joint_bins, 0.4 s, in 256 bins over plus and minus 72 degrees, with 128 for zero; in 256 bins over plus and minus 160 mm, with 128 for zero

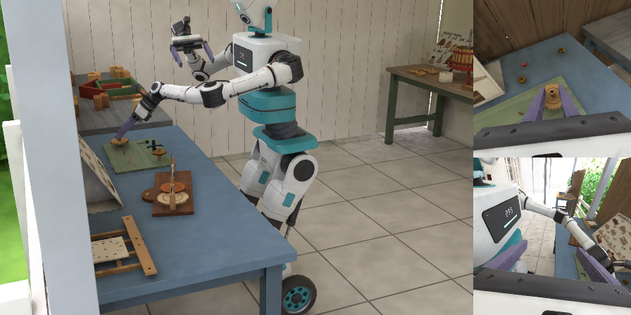R joints 33 53 4 129 -54 83 -22, 305 -124 335, -1 91 -41, 100 -1 -5, 128. L joints 76 0 -89 67 -142 58 61, 657 -103 64, 67 -23 -71, -33 -95 0, 34. Torso joints 349. Base. Camera 962 2072 784, -33 -87 -36, -93 36 -1

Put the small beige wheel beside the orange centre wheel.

128 128 128 128 128 128 128 255 128 127 128 126 128 127 127 67 128 128 128 128
